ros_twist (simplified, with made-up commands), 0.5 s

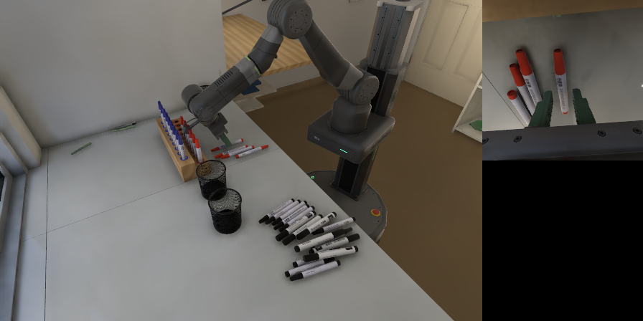R 530 -246 849, -39 12 -91, -30 -95 0, 28. Base. Camera 1084 435 1503, -51 -56 -65, -71 70 -4

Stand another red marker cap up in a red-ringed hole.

twist: {linear: {x: -0.005, y: 0.001, z: -0.023}, angular: {x: 0.00, y: 0.00, z: 0.00}}
gripper: {position: 0.028}
cmd_vel: {linear: {x: 0.000, y: 0.000}, angular: {z: 0.000}}
